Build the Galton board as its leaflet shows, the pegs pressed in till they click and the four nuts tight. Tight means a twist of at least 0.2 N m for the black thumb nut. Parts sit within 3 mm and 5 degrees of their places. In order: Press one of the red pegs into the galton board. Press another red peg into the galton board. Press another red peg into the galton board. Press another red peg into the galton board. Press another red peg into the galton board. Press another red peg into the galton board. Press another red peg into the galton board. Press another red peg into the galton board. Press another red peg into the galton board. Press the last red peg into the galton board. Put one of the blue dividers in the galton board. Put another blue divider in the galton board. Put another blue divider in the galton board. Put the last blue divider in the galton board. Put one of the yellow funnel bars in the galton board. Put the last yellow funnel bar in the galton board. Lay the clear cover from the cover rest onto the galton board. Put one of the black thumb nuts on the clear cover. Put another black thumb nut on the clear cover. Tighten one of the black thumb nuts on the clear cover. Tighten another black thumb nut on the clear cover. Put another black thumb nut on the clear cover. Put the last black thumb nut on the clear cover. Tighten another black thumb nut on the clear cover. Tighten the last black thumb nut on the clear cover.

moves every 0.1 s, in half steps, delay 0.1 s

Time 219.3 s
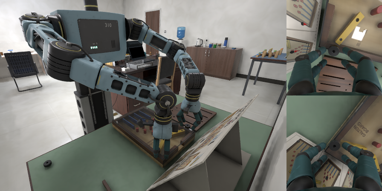C525 R516608352500600500495500600037t519473631i519527631m481527631r481473631e445523351 L553608393499600500406499534039t518527631i519473631m481473631r481527631e547533466

R488498524498342501500e499494496 L472498500500344500500
R483498522500342500500e494492491 L474498495499344498500
R480500519500342500500e491492488 L475498491502342499500
R477498513500340500500e488492485 L477500485502342499500
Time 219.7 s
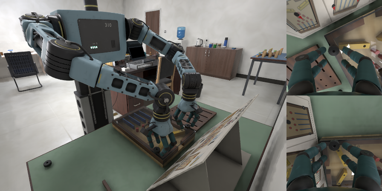C525 R514608355500600500420500560037t519473631i519527631m481527631r481473631e444521349 L549608392500600500413500451039t518527631i519473631m481473631r481527631e545536467

R476498510500348500500e488492485 L482498481502350499500
R480498504500388500500 L489500487502390499500
R486500503501436502500 L493498492
L495498498499474498500
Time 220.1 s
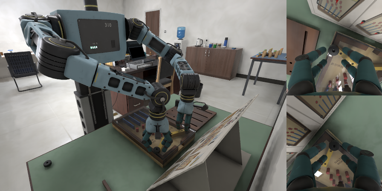C525 R512608356500600500400500497037t519473631i519527631m481527631r481473631e442520347 L547608390499600501462500408039t518527631i519473631m481473631r481527631e543539465

R496498501
R498498501500498500500
hold
Rt500505500i500495500m500494500r500505500 Lt500494500i500506500m500506500r500494500
R498498501499502498500t500503500i500497500m500496499r500503500 L498498501500502500500t500497499i500504499m500503499r500496499
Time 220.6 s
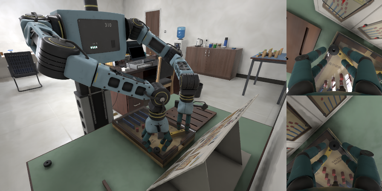C525 R512608356500600500400500493037t519473631i519527631m481527631r481473631e443520347 L547608390500600500465500406038t518527631i519473631m481473631r481527631e543539465

R498498501499504498500t500509498i500485497m500484496r500515497 L499498503500506500500t500490497i500516496m500515496r500484496
R498498501499506498500t500504500i500496500m500495500r500504500 Lt500495500i500505500m500504500r500495500
R500498500500514500500t500504501i500497501m500497501r500504501 L500498504500514500500t500497501i500503501m500503501r500497501
R506498498500552500500t500502501i500503501m500499501r500502501 L503498507500552500500t500504502i500497501m500501502r500499502
